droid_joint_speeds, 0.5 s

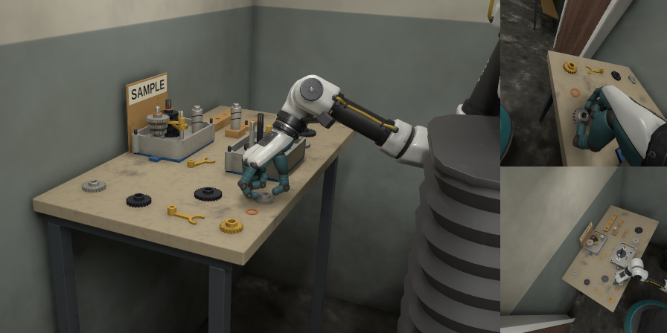R joints 8 9 108 35 -87 -32, 443 -186 805, -7 7 -100, 75 66 0, 18, tips 17 23 106, 17 70 108, 6 43 74, -10 40 66, -21 39 60. Torso joints 359. Base. Camera 234 798 1261, 22 -91 -36, -97 -25 4

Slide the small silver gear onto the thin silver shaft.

[0.00, 0.00, -0.01, 0.00, 0.01, -0.01, 0.90, 0.002, 0.011, 0.000, 0.002, -0.018, 0.000, 0.000, 0.000, 0.000, 0.000, 0.000, 0.000, 0.000, 0.000, 0.000, 0.000, 0.000, 0.000, 0.000]
